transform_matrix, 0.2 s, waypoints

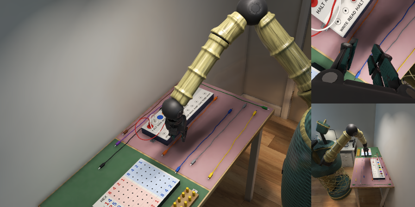R 656 -50 118, 5 -31 -95, -99 -14 -1, 36. Base. Camera 189 974 1270, 37 -67 -65, -90 -42 -9
matrix: 0.130 -0.990 0.055 0.656 -0.940 -0.141 -0.310 -0.050 0.314 -0.011 -0.949 0.118; gripper: 0.036
base: 0.000 0.000 0.000

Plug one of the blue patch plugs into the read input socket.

matrix: -0.101 -0.995 -0.009 0.636 -0.989 0.102 -0.109 0.000 0.110 -0.003 -0.994 0.088
